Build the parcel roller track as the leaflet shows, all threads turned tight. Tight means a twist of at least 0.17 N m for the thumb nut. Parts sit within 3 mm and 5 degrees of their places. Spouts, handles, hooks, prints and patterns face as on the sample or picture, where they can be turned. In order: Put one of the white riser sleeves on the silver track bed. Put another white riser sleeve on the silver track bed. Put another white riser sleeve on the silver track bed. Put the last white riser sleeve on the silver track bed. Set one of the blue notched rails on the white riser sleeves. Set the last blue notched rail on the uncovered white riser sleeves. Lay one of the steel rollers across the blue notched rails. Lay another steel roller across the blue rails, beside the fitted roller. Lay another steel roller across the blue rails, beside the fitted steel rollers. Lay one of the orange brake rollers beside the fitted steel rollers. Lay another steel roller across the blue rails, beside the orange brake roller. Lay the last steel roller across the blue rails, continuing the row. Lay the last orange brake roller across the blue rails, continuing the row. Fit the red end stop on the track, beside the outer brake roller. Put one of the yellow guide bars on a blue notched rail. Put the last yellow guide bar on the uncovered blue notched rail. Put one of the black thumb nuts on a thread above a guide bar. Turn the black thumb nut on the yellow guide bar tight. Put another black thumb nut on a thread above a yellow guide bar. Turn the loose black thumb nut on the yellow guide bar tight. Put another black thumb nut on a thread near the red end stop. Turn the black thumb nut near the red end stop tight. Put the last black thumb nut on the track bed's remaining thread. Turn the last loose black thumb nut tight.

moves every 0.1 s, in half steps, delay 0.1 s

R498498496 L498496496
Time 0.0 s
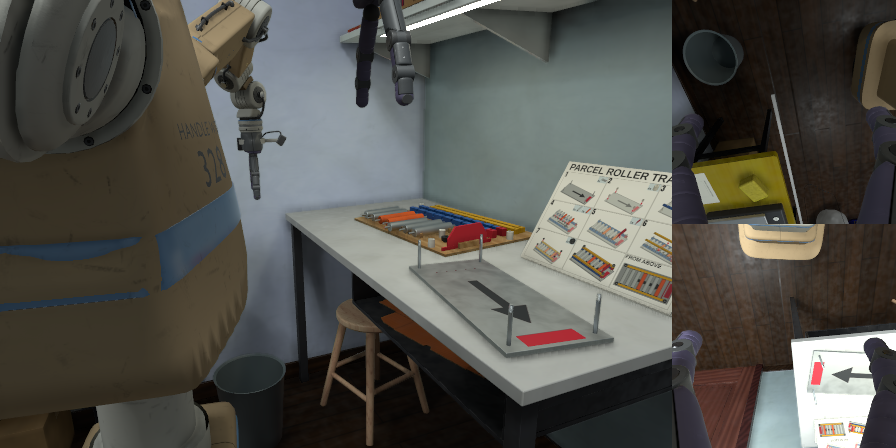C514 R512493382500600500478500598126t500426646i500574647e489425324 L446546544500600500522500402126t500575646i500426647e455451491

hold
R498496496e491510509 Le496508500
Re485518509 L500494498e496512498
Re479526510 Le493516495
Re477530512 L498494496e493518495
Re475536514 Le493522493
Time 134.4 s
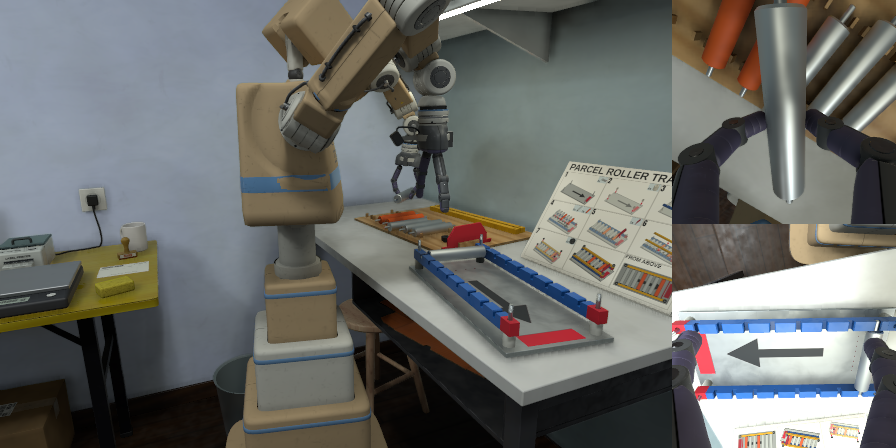C514 R547543481500600500486500599126t500426646i500574647e527456432 L558571642490599506587511453025t500522645i500481646e532471602

hold
hold
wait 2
L498498502
hold
hold
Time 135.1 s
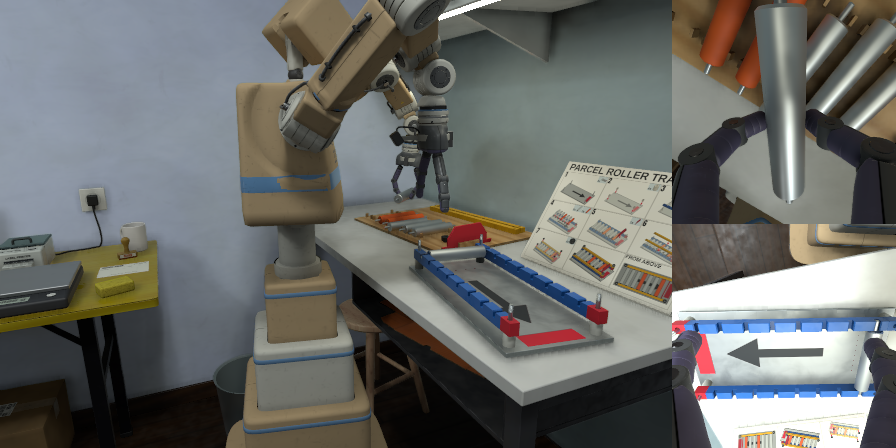C514 R547543481500600500486500599126t500426646i500574647e527457432 L558571642490599505588511453025t500522645i500481646e532471602

hold
Le499496508
Le495486516
Le492480523
Le492482523
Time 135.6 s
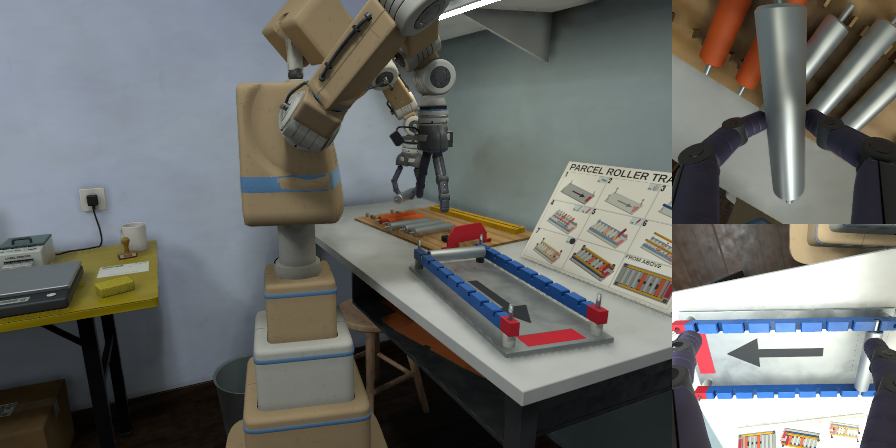C514 R547543481500600500486500599126t500426646i500574647e527456432 L558571642490599505588511453025t500522645i500481646e531470604

hold
hold
hold
B500500499
B499499493
B497497483
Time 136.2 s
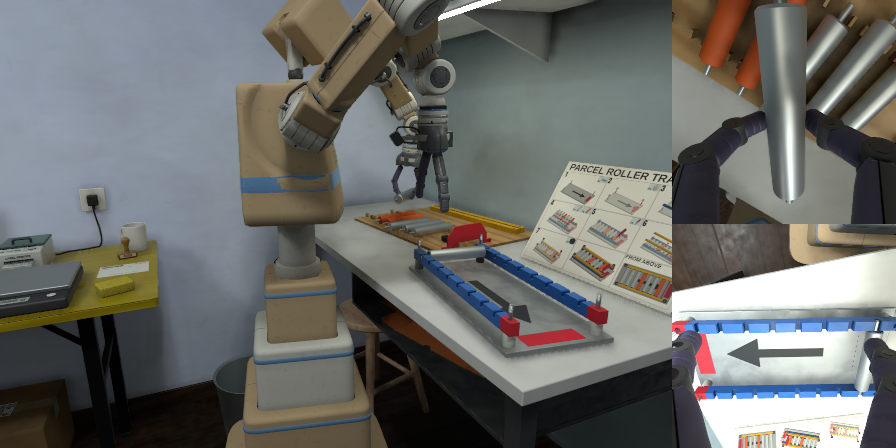C514 R547543481500600500486500599126t500426646i500574647e527457432 L558571642490599505587511453025t500522645i500481646e530467606

B495494473
L496494498 B493492463
B491491452
B490490444
B489488437
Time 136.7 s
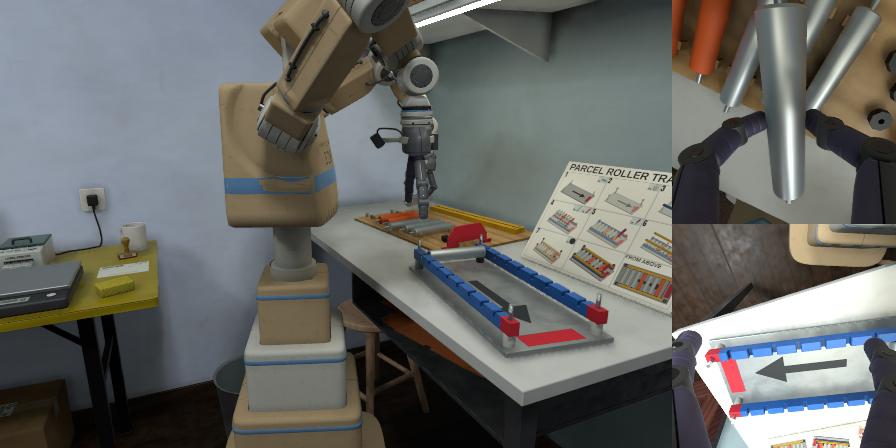C514 R535543467500600500500500600126t500426646i500574647e511457423 L568571625491599506580511441025t500522645i500481646e535467595

B487487431
B486486426
B485486423
B485486421
B485485420
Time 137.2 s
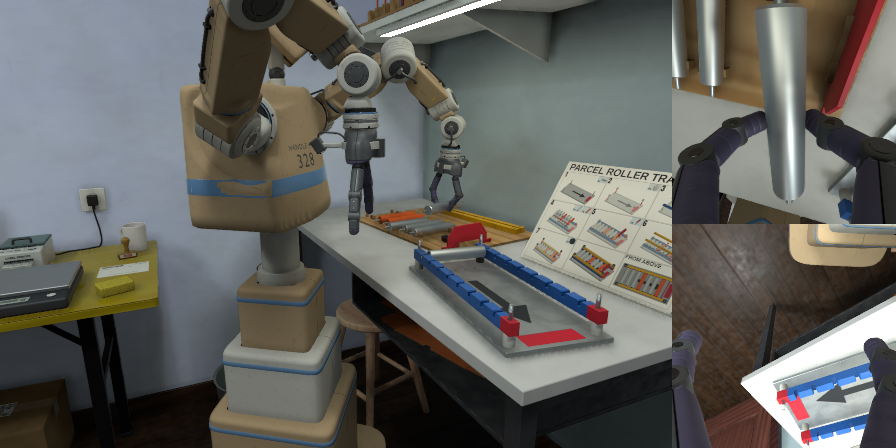C514 R507543445500600500526500596126t500426646i500574647e473457408 L581571588493599509561511422025t500522645i500481646e540467569

B485485420
B486486425
B487487429
B488488435
B489489441
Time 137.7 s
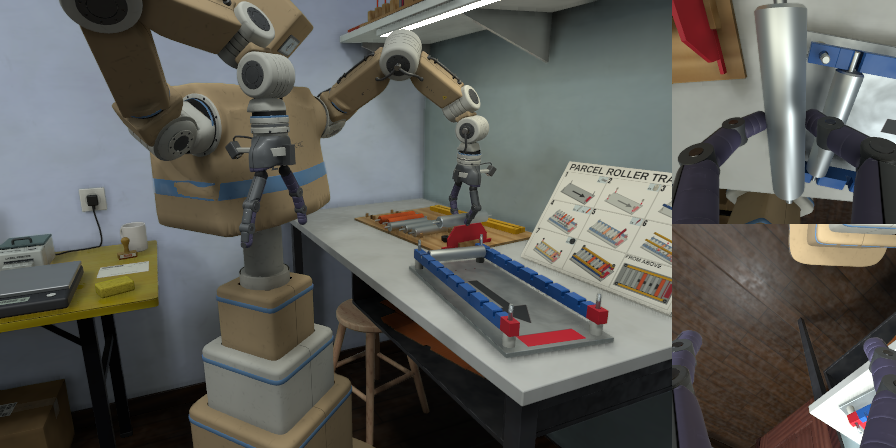C514 R471543430500600500553500585126t500426646i500574647e428457405 L582571547496599511537511408025t500522645i500481646e538467539

B491490450
B493492459
B494494468
B496496479
B498498490
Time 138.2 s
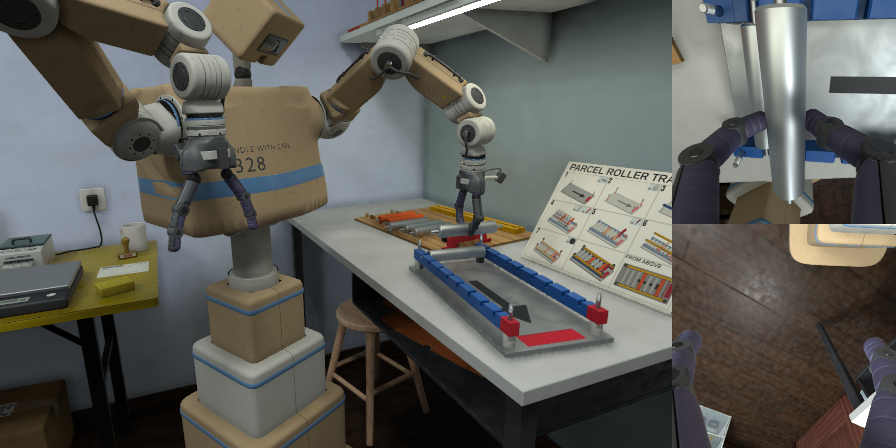C514 R449543427500600500566500575126t500426646i500574647e400457410 L578571524498599511521511403025t500522645i500481646e533467522

hold
hold
hold
hold
L496506500
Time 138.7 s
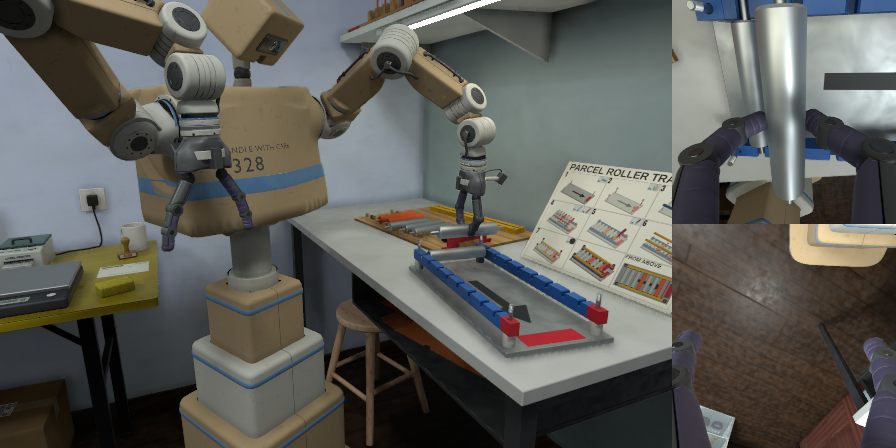C514 R448543427500600500566500575126t500426646i500574647e398457410 L578571523498599511521511403025t500522645i500481646e532467520

L496516498500500498500e503522488
L498526496500502498500e500532480
L495532494
L496534498
L498534500
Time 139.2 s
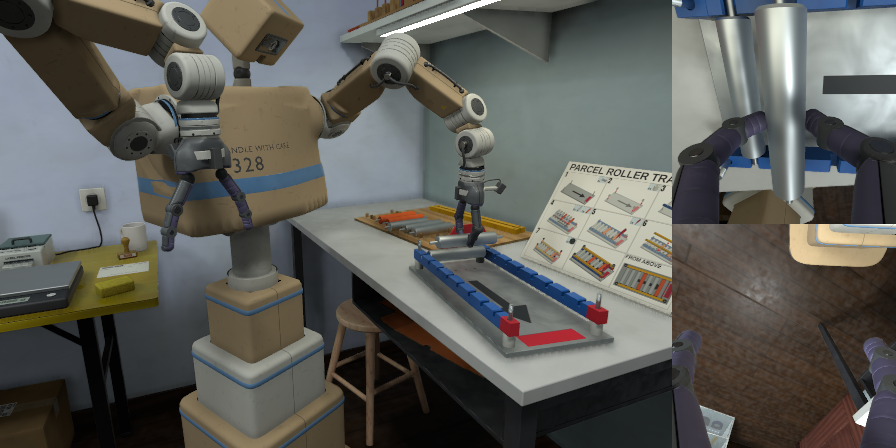C514 R448543427500600500566500575126t500426646i500574647e398457410 L577578521498599511520511403025t500522645i500481646e533472517

L500532502500500498500
L498530502
L498526502
L498518502
L498514502e503522494
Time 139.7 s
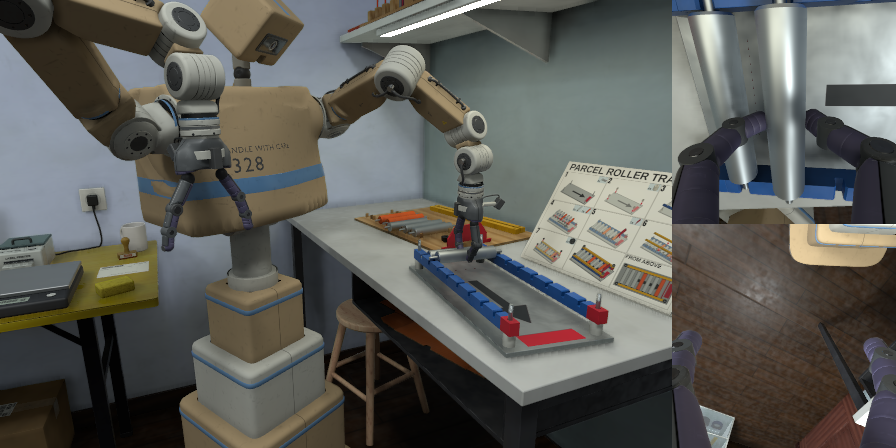C514 R448543427500600500566500575126t500426646i500574647e398457410 L578587521499599511520511403025t500522645i500481646e535479516

L498512502t500486495i500522491e499520492
L498508502t500495499i500508498e502516496
L498502502t500501500i500499500
L498500502t500503500i500497500
Lt500503500i500496500
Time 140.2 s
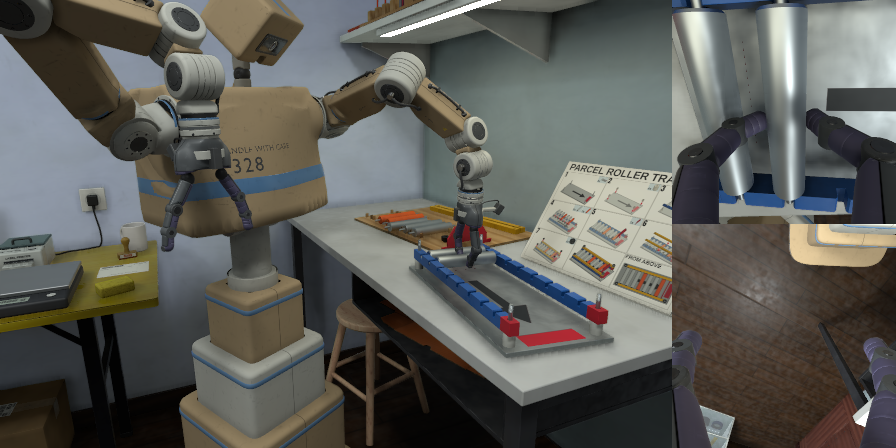C514 R448543427500600500566500575126t500426646i500574647e398457410 L577590521499599511520511403028t500524646i500480647e535483514

hold
L498500504
Lt500499499i500496500
hold
L498498504t500499500i500495501
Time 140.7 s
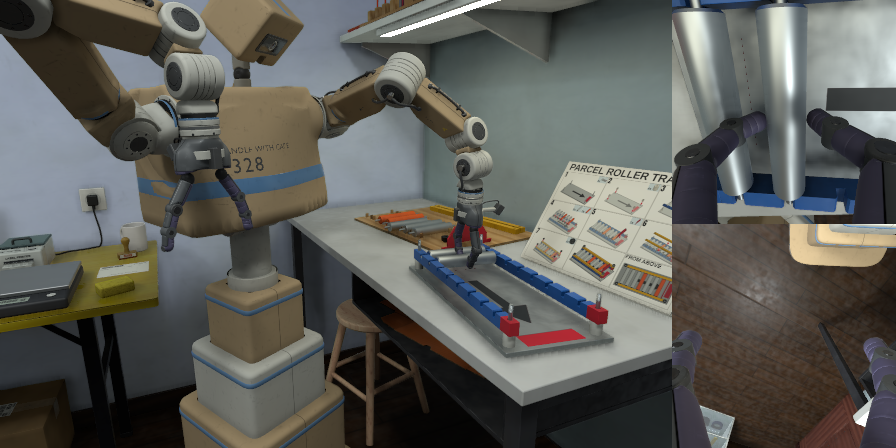C514 R448543427500600500566500575126t500426646i500574647e398457410 L577590521499599511520511403031t500526646i500479646e535483514

L498488504i500495501
L499474506i500495501
L501454508
L499440516t500502500i500497500
L499436532500498500500
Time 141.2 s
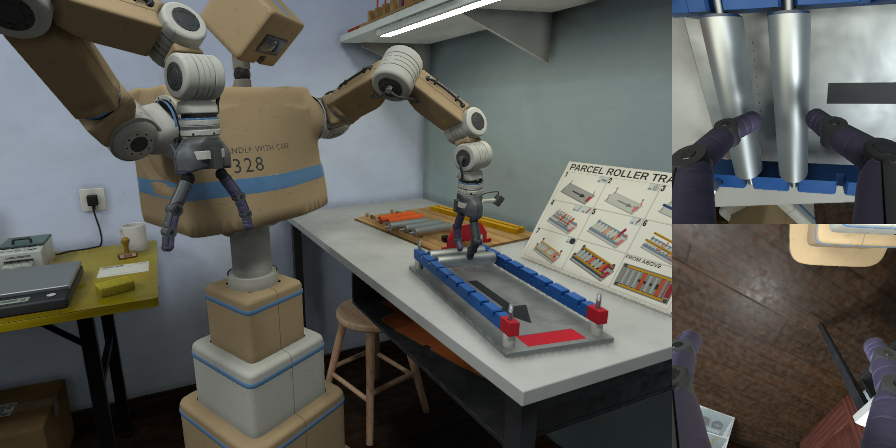C514 R448543427500600500566500575126t500426646i500574647e398457410 L577583522499599511520511403035t500526646i500474647e533479515

L501440552500496500500
L501458576500494502500t500501500
L502474594502492502500
L501488602502492502500
L501494606502492502500e537492535
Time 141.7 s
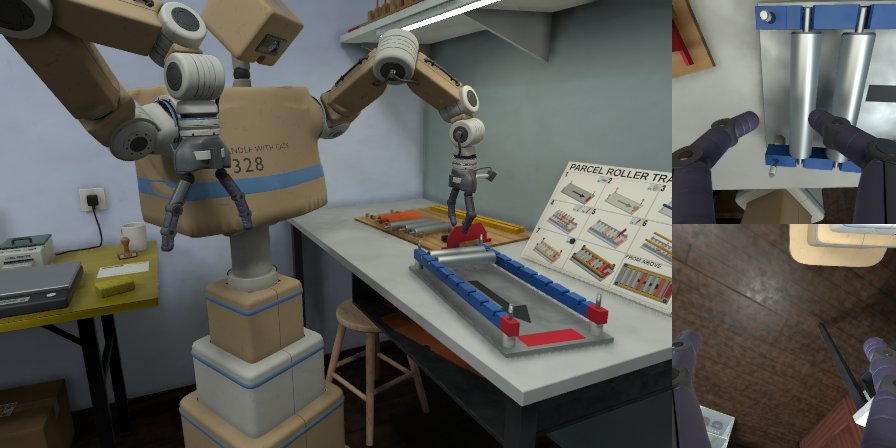C514 R448543427500600500566500575126t500426646i500574647e398457410 L578571541498599511525511404039t500528646i500472647e533470519

L501498604502492502500e542494538
L499498604502492502500e542500540
L499498606502492500500e542502542
L501498604502494500500e542504548
L501498606502494502500e545506554
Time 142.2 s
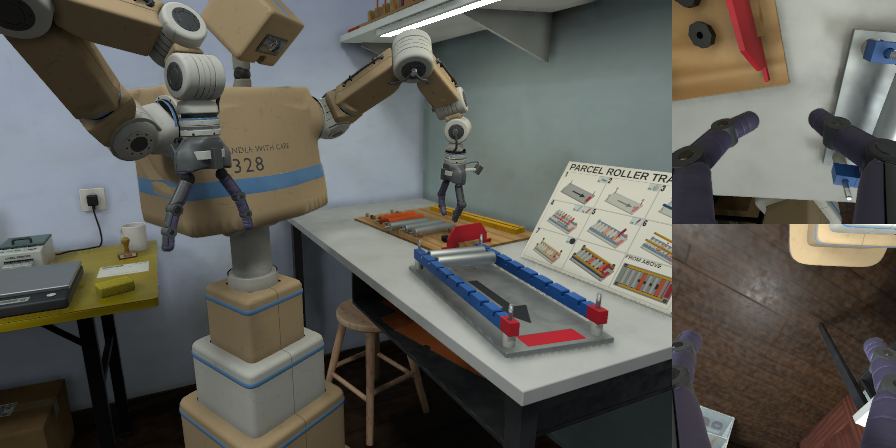C514 R448543427500600500566500575126t500426646i500574647e398457410 L578571569497599512532512406039t500528646i500472647e544469530

L501498604502492502500e543508558
L499496604504492500500e540508561
L499498602504492500500
L499498604502492500500
L499498604502492500500
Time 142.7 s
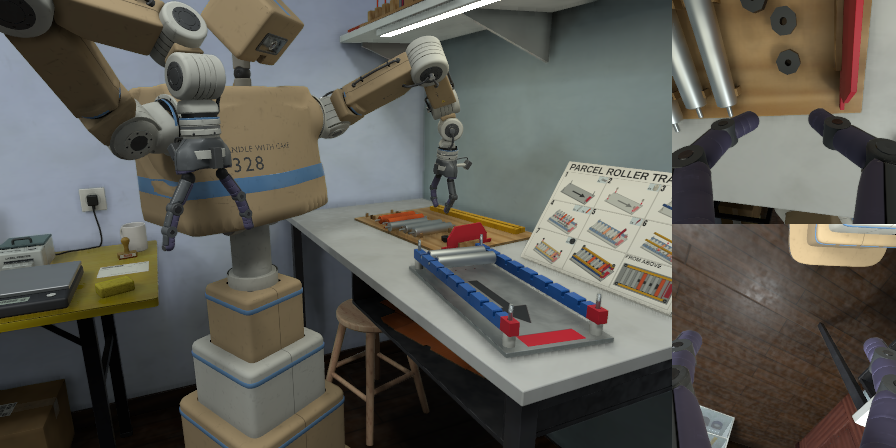C514 R448543427500600500566500575126t500426646i500574647e398456410 L579571597494599513538515409039t500528646i500472647e555470547

L501504600502494500500
L500512592502494500500
L499522574502494500500
L498532550502496500500
L498530526
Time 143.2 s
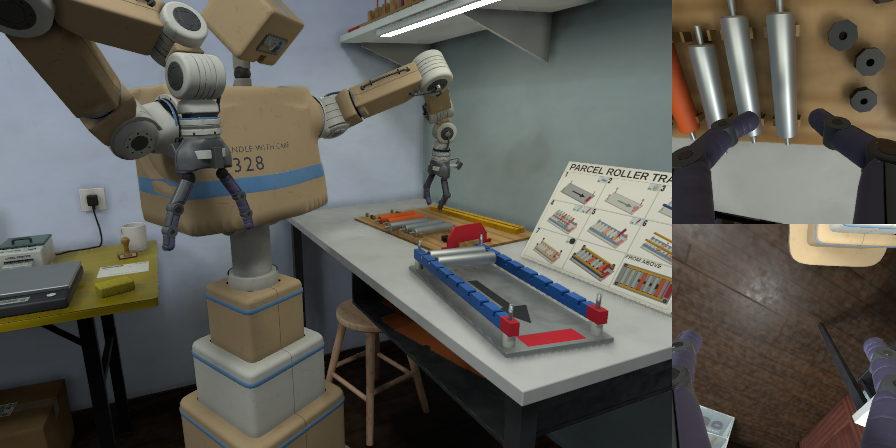C514 R448543427500600500566500575126t500426646i500574647e398457410 L579576621493599514543515411039t500528646i500472647e563476567

L497522510
L498512502
L498504498
hold
hold
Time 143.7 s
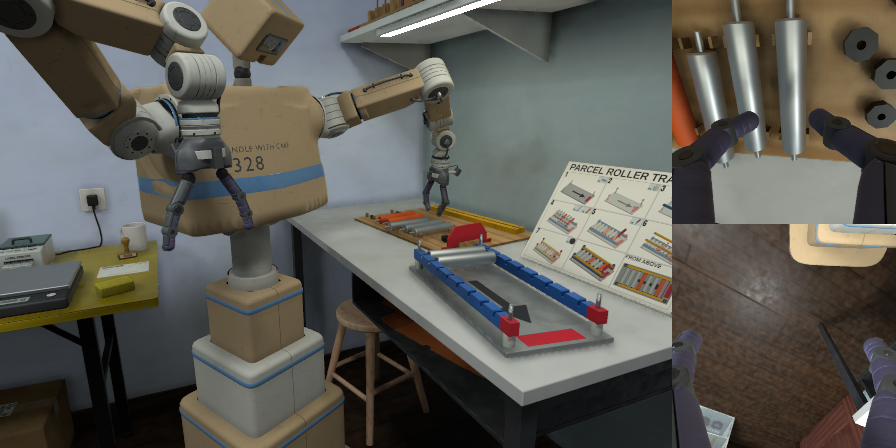C514 R448543427500600500566500575126t500426646i500574647e398457410 L579581623493599514544516411039t500528646i500472647e564480571

hold
hold
hold
L496496496
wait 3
L498506500
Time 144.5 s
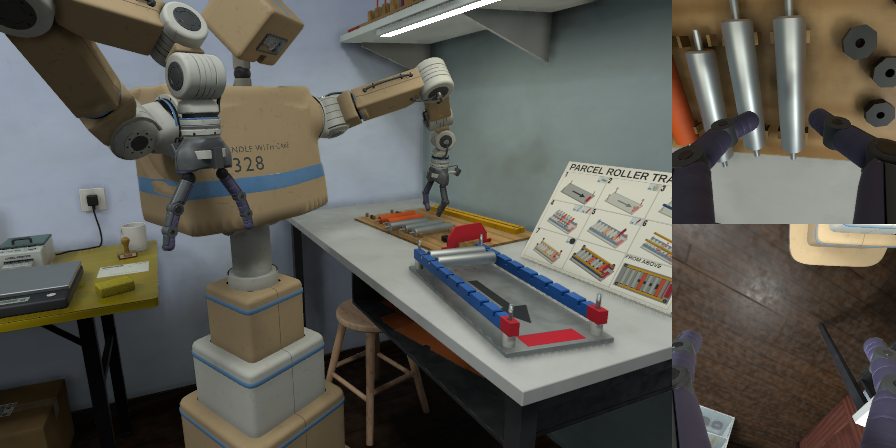C514 R448543427500600500566500575126t500426646i500574647e398456410 L579581623493599514544516411039t500528646i500472647e564480570

L498518500e503508506
L496534500500498500500
L496544498
L496544498
L496540500
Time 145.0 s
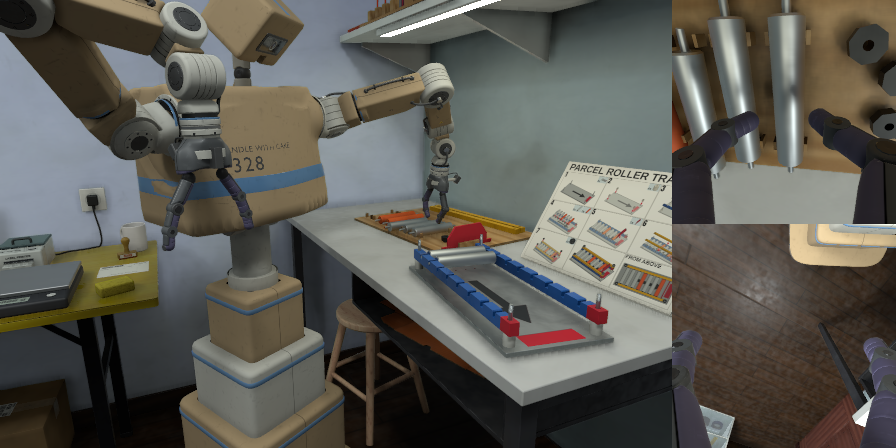C514 R448543427500600500566500575126t500426646i500574647e398457410 L579588623492599514544516412039t500528646i500472647e566485572

L496530500
L498520500t500495500i500505500
L498510500
L498506500i500505500
Lt500495500i500505500
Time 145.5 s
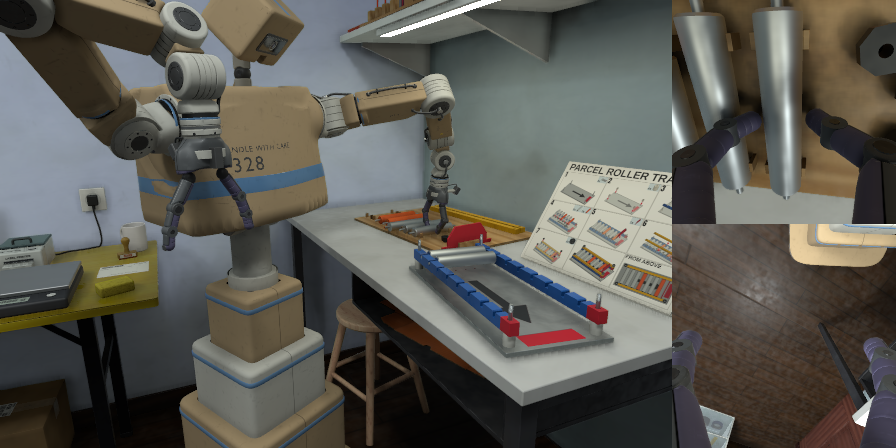C514 R448543427500600500566500575126t500426646i500574647e398457410 L578596623493599514544516412033t500524646i500475647e567491574

Li500502500
Lt500501500
Lt500494498i500512496
Lt500486494i500523491
Lt500481492i500530487
L498494498i500528488
L498482498t500482493i500529488
L498468498
